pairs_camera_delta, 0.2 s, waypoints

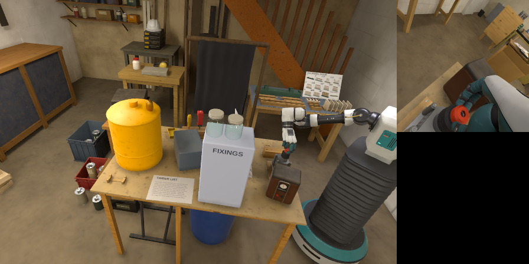R 546 110 1342, -6 83 56, 6 56 -83, 23, tips 15 28 124, 24 65 124, 5 66 124, -10 43 56, -22 42 51. Base. Camera 1038, 5 -82 -57

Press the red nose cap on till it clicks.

position x=+0 y=+8 z=+6 rotation rx=+0.1 ry=+0.2 rz=-0.2 grip=-15 thumb thumb_x=+4 thumb_y=+31 thumb_z=-12 index index_x=-2 index_y=-15 index_z=-6 middle middle_x=+0 middle_y=-15 middle_z=-6 ring ring_x=+0 ring_y=+0 ring_z=+0 little little_x=+1 little_y=-1 little_z=+0
